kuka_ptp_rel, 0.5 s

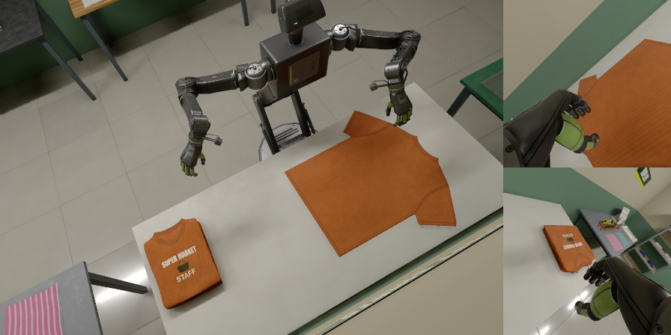R joints 86 110 -67 107 -114 87 -126, 290 -638 312, -1 -1 -100, 50 -86 0, 44, tips 15 17 125, 21 77 125, 4 77 125, -12 78 122, -27 80 109. L joints 80 57 -64 118 64 -86 52, 486 222 276, 0 0 -100, -100 7 0, 45, tips 15 -17 124, 21 -77 126, 4 -77 125, -12 -78 122, -27 -80 109. Torso joints 444. Base. Camera 992 -582 1479, -45 11 -89, 45 89 -12

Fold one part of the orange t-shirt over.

R: PTP_REL {A1 -0.99, A2 -2.48, A3 -7.35, A4 8.41, A5 1.27, A6 -11.85, A7 -3.11}
R: GRIP(44.5)
L: PTP_REL {A1 -6.57, A2 9.03, A3 -3.07, A4 8.78, A5 -4.20, A6 8.26, A7 2.21}
L: GRIP(44.9)
SET_torso({t1 -1.3})
